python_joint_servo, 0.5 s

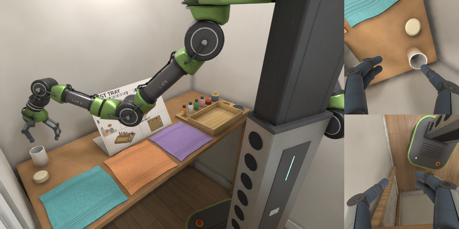R joints 9 -51 133 -38 -65 -108, 167 -296 -12, 0 0 -100, -34 94 0, 55, tips 0 -37 146, 12 36 147, -12 36 147. L joints 62 38 72 -13 -73 -160, 370 818 152, 0 -1 -100, 14 99 -1, 82, tips 0 50 145, 12 -48 146, -12 -49 146. Torso joints 638. Base. Camera -519 574 677, 81 -32 -50, -38 -93 -2
right.servo_j([0.160, -0.898, 2.327, -0.664, -1.138, -1.884])
right.gripper.move(0.055)
right.move_thumb(0.000, -0.037, 0.146)
right.move_index(0.012, 0.036, 0.147)
right.move_middle(-0.012, 0.036, 0.147)
left.servo_j([1.083, 0.671, 1.265, -0.228, -1.280, -2.800])
left.gripper.move(0.082)
left.move_thumb(0.000, 0.050, 0.145)
left.move_index(0.012, -0.048, 0.146)
left.move_middle(-0.012, -0.049, 0.146)
torso.move(0.638)
base.move(0.000, 0.000, 0.000)

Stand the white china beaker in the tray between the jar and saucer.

right.servo_j([0.161, -0.898, 2.326, -0.664, -1.137, -1.886])
right.move_index(0.012, 0.036, 0.146)
right.move_middle(-0.012, 0.036, 0.146)
left.servo_j([1.090, 0.836, 0.892, -0.256, -1.071, -2.744])
left.move_index(0.012, -0.049, 0.146)
